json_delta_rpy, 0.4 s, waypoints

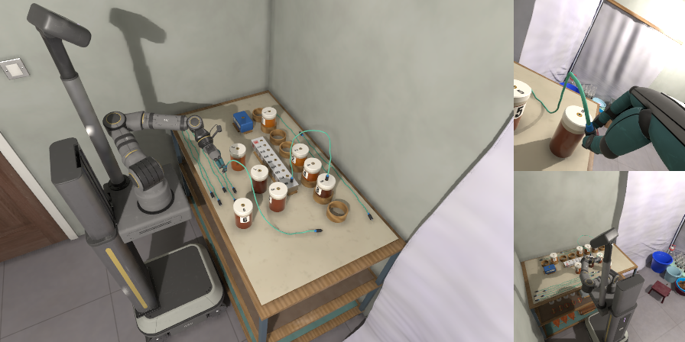R 355 -22 217, 30 -36 -88, -16 -93 33, 3, tips 13 27 105, 15 48 107, 5 38 53. Base. Camera 72 -913 1187, 30 61 -73, 90 -43 0

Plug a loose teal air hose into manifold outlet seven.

{"arm": {"position": {"x": 0.4, "y": -0.9, "z": -0.1}, "grip": 0.00, "thumb": {"thumb_x": 1.4, "thumb_y": 12.5, "thumb_z": -4.0}, "index": {"index_x": 1.1, "index_y": -14.5, "index_z": -5.2}, "middle": {"middle_x": 0.0, "middle_y": 0.0, "middle_z": -0.1}}, "base": {"forward": 0.3, "left": 29.2, "turn_left": 0.0}}
